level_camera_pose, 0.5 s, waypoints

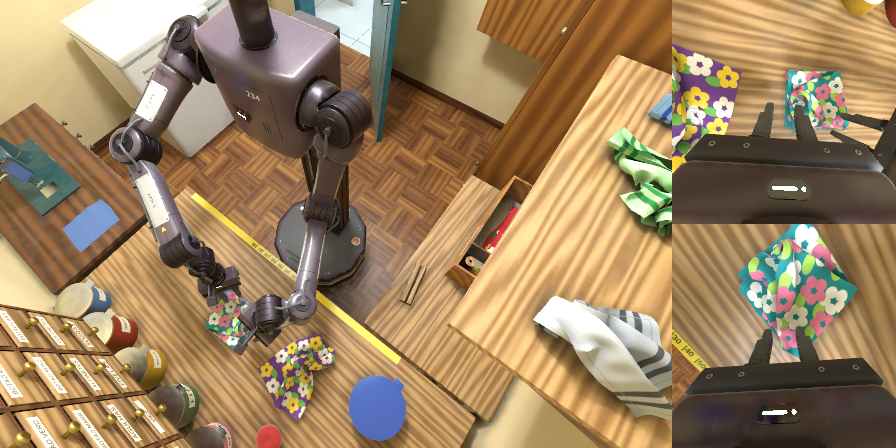R -369 992 207, 9 97 -23, -93 0 -36, 33. L -278 947 89, -44 89 -15, -72 -25 65, 29. Base. Camera 1879, -3 91 41, 100 4 0
R408748302509597477407500464033 L431737272456589485428475565029 B500500500

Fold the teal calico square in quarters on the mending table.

R408753301509597477407500464033 L436737269452587488432472568029
